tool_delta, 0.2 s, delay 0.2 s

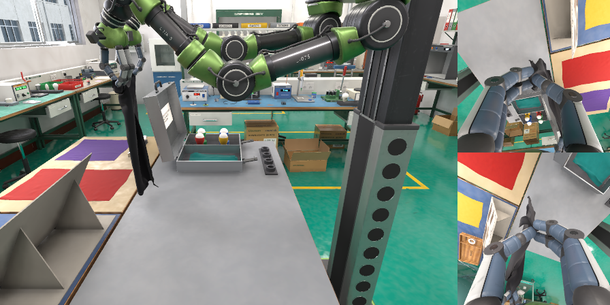R -348 111 1029, 0 100 0, 85 0 52, 0, tips 0 -5 141, 12 8 144, -12 6 144. L -313 111 796, 0 100 0, -94 0 35, 0, tips 0 6 143, 12 -8 146, -12 -7 145. Base. Camera 634, 0 39 92, 100 1 0

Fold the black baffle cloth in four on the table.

R500500500t500517489i500485492m500486492 L500500500500500500500t500478486i500520489m500519490 B500500500
